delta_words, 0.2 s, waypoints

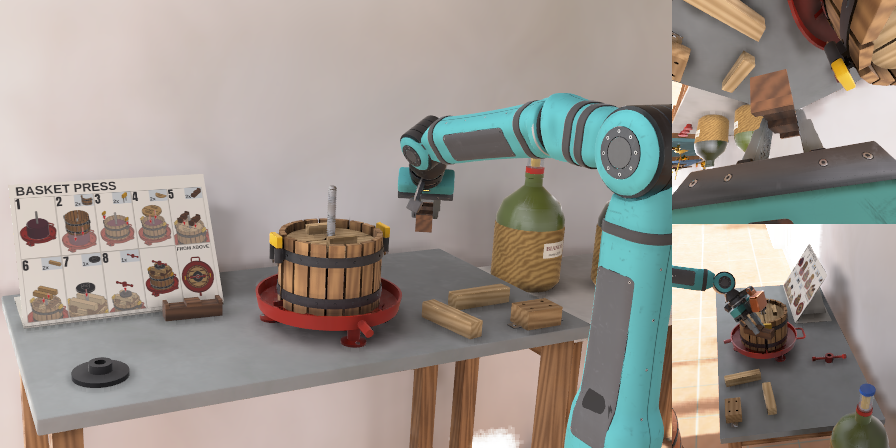R 203 424 1734, 9 76 65, -99 1 13, 34. Base. Camera 660, 1 26 97, 100 -4 0

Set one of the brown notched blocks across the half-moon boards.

R left 59 up 23 near 12 ccw 13 close 34 B500500500
